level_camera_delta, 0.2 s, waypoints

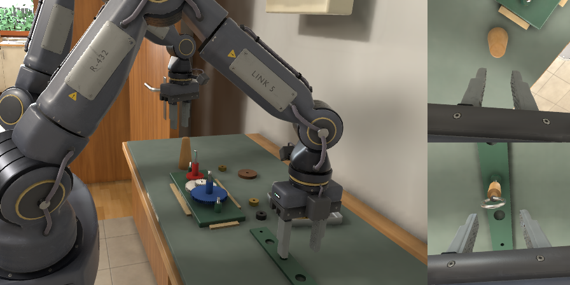R 169 376 560, 0 100 0, 94 0 33, 54. L -87 303 1054, 0 100 0, -70 0 -71, 32. Base. Camera 1330, 2 32 95, 100 -5 0

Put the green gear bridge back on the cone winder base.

R500509500500500500500 L500500500500500500500 B500500500
